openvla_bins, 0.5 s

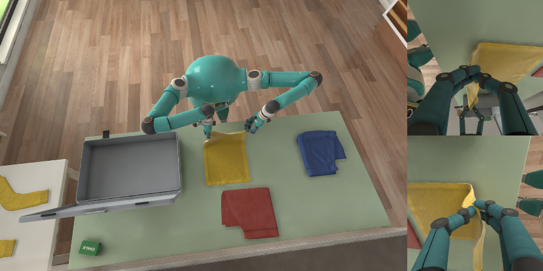R 23 -8 1254, 1 49 87, -12 -86 49, 0, tips 0 -6 142, 12 6 144, -12 8 145. L 273 -36 1269, -40 50 77, 13 86 -49, 0, tips 0 3 142, 12 1 142, -12 -9 146. Base. Camera 1269, 0 -42 -91

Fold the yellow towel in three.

127 124 142 134 126 129 0 128 128 128 128 128 128 128 128 128 126 125 142 135 127 129 0 128 128 128 128 128 128 128 128 128 128 128 128
